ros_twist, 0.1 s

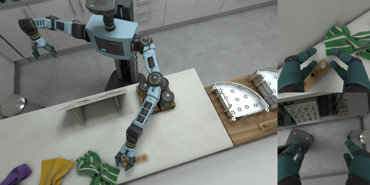R 287 -404 184, 24 12 -96, 42 -91 -1, 103, tips 19 -60 131, 19 60 132, -19 60 131, -19 -60 131. L 784 311 74, 78 -10 -61, -13 -99 0, 34, tips 19 25 131, 19 -25 131, -19 -25 131, -19 25 131. Base. Camera 764 413 1087, -39 -13 -91, -29 96 -2

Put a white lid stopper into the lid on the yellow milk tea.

right_twist: {linear: {x: 0.000, y: 0.000, z: 0.000}, angular: {x: 0.00, y: 0.00, z: 0.00}}
right_gripper: {position: 0.104}
right_thumb: {thumb_x: 0.000, thumb_y: 0.000, thumb_z: 0.000}
right_index: {index_x: 0.000, index_y: 0.000, index_z: 0.000}
right_middle: {middle_x: 0.000, middle_y: 0.000, middle_z: 0.000}
right_ring: {ring_x: 0.000, ring_y: 0.000, ring_z: 0.000}
left_twist: {linear: {x: 0.002, y: 0.003, z: -0.048}, angular: {x: 0.00, y: 0.00, z: 0.00}}
left_gripper: {position: 0.034}
left_thumb: {thumb_x: 0.000, thumb_y: 0.000, thumb_z: 0.000}
left_index: {index_x: 0.000, index_y: 0.000, index_z: 0.000}
left_middle: {middle_x: 0.000, middle_y: 0.000, middle_z: 0.000}
left_ring: {ring_x: 0.000, ring_y: 0.000, ring_z: 0.000}
cmd_vel: {linear: {x: 0.000, y: 0.000}, angular: {z: 0.00}}
